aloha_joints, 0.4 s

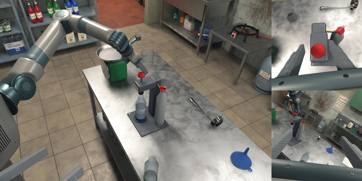R joints 67 37 -22 133 -90 67 2, 486 -40 643, 29 93 -22, 94 -24 26, 128. L joints 22 106 -20 114 73 -76 -105, 478 691 424, 34 43 -84, 79 -62 0, 65. Torso joints 825. Camera 746 -238 1112, -23 71 -66, 95 31 0
[0.388, 1.856, -0.344, 1.997, 1.279, -1.332, -1.838, 0.51, 1.164, 0.640, -0.381, 2.323, -1.566, 1.167, 0.028, 1.00, 0.825]

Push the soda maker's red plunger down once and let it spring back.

[0.469, 1.954, -0.257, 2.121, 1.423, -1.449, -1.792, 1.00, 1.166, 0.640, -0.381, 2.323, -1.565, 1.168, 0.029, 1.00, 0.825]
